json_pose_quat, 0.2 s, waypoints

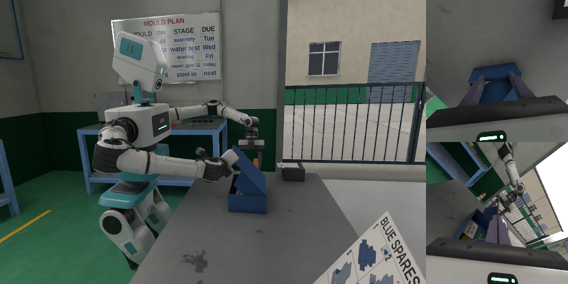R 498 -124 228, 16 97 -18, 72 1 69, 2. L 566 103 91, 0 -29 -96, 100 0 0, 70. Base. Camera 610 -1092 544, -19 95 -23, 98 19 -4
{"right": {"position": [0.498, -0.124, 0.228], "rotation": [0.198, -0.351, -0.683, -0.610], "gripper": 0.002}, "left": {"position": [0.566, 0.103, 0.091], "rotation": [0.104, 0.699, 0.700, -0.103], "gripper": 0.070}, "base": [0.000, 0.000, 0.000]}

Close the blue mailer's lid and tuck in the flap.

{"right": {"position": [0.495, -0.124, 0.221], "rotation": [0.142, -0.301, -0.697, -0.636], "gripper": 0.000}, "left": {"position": [0.565, 0.105, 0.078], "rotation": [0.098, 0.701, 0.699, -0.099]}}
